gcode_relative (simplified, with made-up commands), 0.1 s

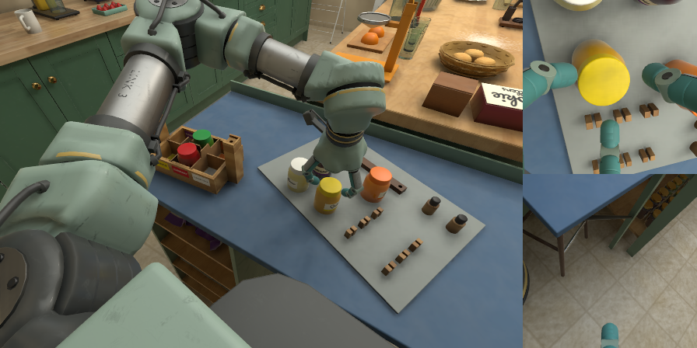R 288 -436 198, 64 52 -56, 54 -83 -15, 142, tips 0 -82 147, 71 41 147, -71 41 147. L 484 159 112, 25 4 -97, 95 16 26, 59, tips 0 37 146, 32 -19 146, -33 -19 147. Base. Head 38 46. Camera 88 49 521, 55 43 -72, 61 -79 0

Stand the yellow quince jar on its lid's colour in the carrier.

T2 G91 G1 X0.4 Y-0.1 Z-4.2 A0.0 B0.0 C0.0 S58.4
